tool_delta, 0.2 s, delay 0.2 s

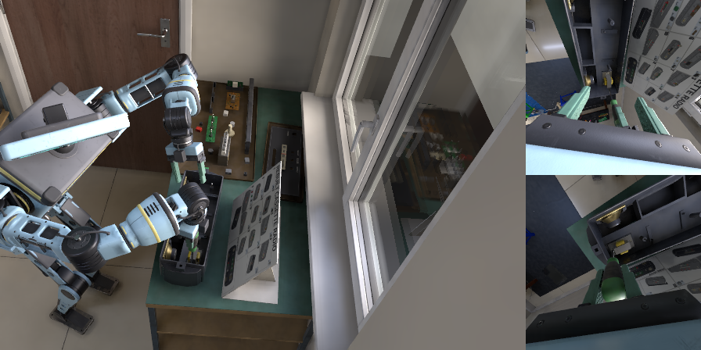R -61 1240 803, 1 100 0, 29 -1 96, 29. L -88 1173 993, 24 88 -42, 90 -36 -24, 80. Base. Camera 1461, 10 75 66, 99 -13 0

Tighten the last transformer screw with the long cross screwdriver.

R500500501500500461471 L500500499500500500500 B500500500
